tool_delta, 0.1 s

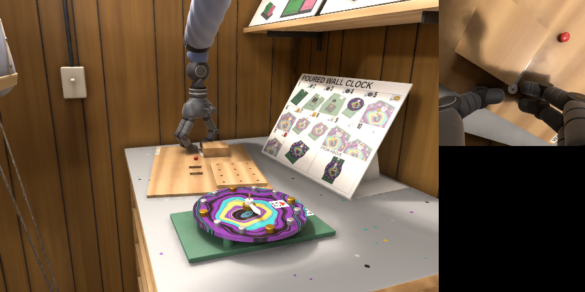R -76 323 1138, -3 100 -1, -79 -3 -62, 22, tips 0 -23 158, 15 22 161, -15 21 160. Camera 337, 0 27 96, 100 0 0

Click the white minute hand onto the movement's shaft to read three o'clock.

R500500500500500500493t500505500i500494499m500495500
